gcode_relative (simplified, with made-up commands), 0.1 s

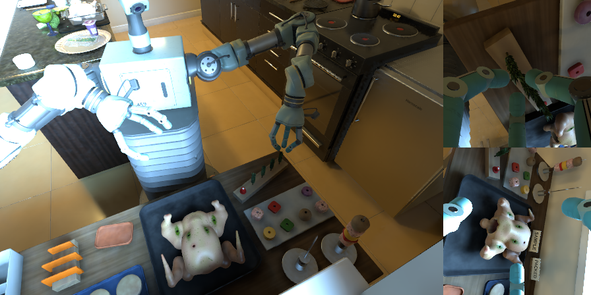R 397 42 281, 28 74 -62, 89 4 45, 100, tips 0 -58 147, 50 29 147, -50 29 147. L 336 433 103, 30 -16 -94, 81 56 17, 20, tips 0 18 146, 15 -9 145, -15 -9 145. Base. Camera 883 160 739, -67 7 -74, 15 99 -4

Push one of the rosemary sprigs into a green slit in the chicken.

T1 G91 G1 X0.0 Y0.0 Z0.0 A0.0 B0.0 C0.0 S100.3
T2 G91 G1 X1.5 Y-1.1 Z-6.9 A0.0 B0.0 C0.0 S26.1
